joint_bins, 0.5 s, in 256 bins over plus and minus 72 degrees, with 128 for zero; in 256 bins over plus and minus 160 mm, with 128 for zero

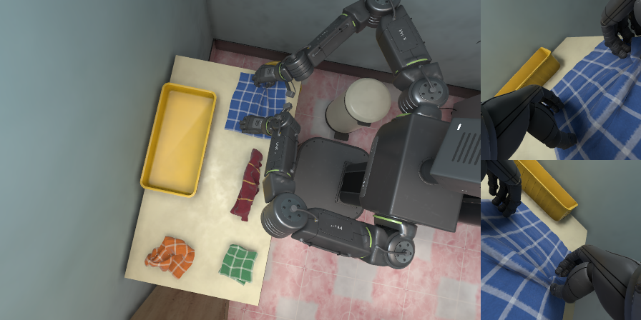R joints 79 63 -92 119 46 -61 63, 514 -225 12, 1 1 -100, 100 9 1, 18, tips 13 25 103, 17 54 105, 3 57 105, -11 52 102, -24 54 92. L joints 105 3 -120 99 59 -65 108, 507 -66 13, 1 0 -100, -100 1 -1, 47, tips 12 -9 105, 18 -68 105, 3 -70 105, -10 -68 102, -23 -70 92. Torso joints 587. Base. Camera 499 146 995, 2 -7 -100, -96 -27 0

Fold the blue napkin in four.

128 128 128 128 127 128 128 61 128 127 129 128 128 128 128 128 128 128 127 128 128 127 128 129 128 129 130 129 126 129 144 128 126 128 128 128 128 128 130 128 128 128 128 128 128 128 128 128 128 128
